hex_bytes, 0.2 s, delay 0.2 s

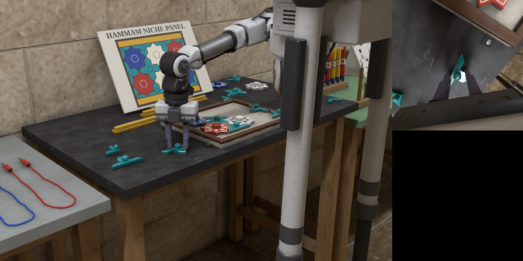R -60 479 1211, 0 100 0, 99 0 -15, 34. Base. Camera 504, -1 34 94, 100 2 0

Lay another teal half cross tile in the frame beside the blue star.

800800800800800800DD5800800800
